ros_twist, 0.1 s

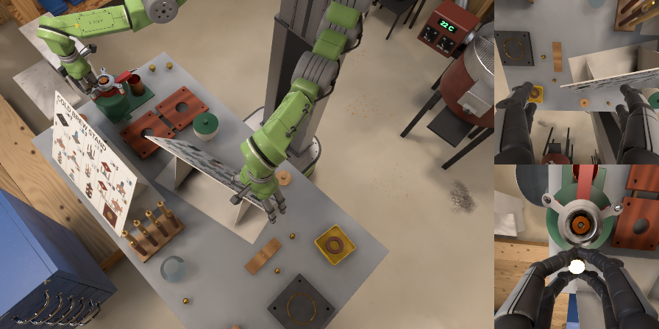R 603 -389 179, 0 0 -100, -13 99 0, 0, tips 19 -3 145, 18 6 146, -18 5 145, -18 -3 146. L 503 331 314, 0 0 -100, 0 -100 0, 126, tips 18 74 147, 18 -74 147, -18 -74 147, -18 74 147. Base. Camera 764 528 1188, -32 -29 -90, -72 70 3

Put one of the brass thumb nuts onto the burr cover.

right_twist: {linear: {x: 0.000, y: 0.000, z: 0.000}, angular: {x: -0.02, y: 0.02, z: -2.22}}
right_gripper: {position: 0.000}
right_thumb: {thumb_x: 0.000, thumb_y: 0.000, thumb_z: 0.000}
right_index: {index_x: 0.000, index_y: 0.000, index_z: 0.000}
right_middle: {middle_x: 0.000, middle_y: 0.000, middle_z: 0.000}
right_ring: {ring_x: 0.000, ring_y: 0.000, ring_z: 0.000}
left_twist: {linear: {x: 0.000, y: 0.000, z: 0.000}, angular: {x: 0.00, y: 0.00, z: 0.00}}
left_gripper: {position: 0.126}
left_thumb: {thumb_x: 0.000, thumb_y: 0.000, thumb_z: 0.000}
left_index: {index_x: 0.000, index_y: 0.000, index_z: 0.000}
left_middle: {middle_x: 0.000, middle_y: 0.000, middle_z: 0.000}
left_ring: {ring_x: 0.000, ring_y: 0.000, ring_z: 0.000}
cmd_vel: {linear: {x: 0.000, y: 0.000}, angular: {z: 0.00}}
